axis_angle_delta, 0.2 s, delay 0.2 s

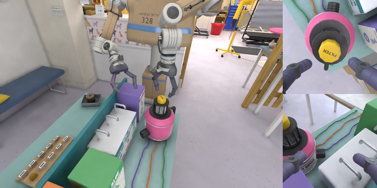R 499 -55 265, 59 57 -57, 70 -71 0, 71, tips 0 -44 146, 0 43 147. L 484 118 277, 0 1 -100, -47 -88 0, 55, tips 0 36 146, 0 -35 147. Camera 1029 160 657, -77 -21 -60, -27 96 2

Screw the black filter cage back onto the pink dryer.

right position: 0.0 0.1 0.0; gripper: 7.2; thumb: 0.0 0.0 0.0; index: 0.0 0.1 0.0
left position: -3.7 3.0 5.3; rotation: 0.00 -0.01 1.00 10.0; gripper: 7.0; thumb: 0.0 0.8 0.1; index: 0.0 -0.8 0.0
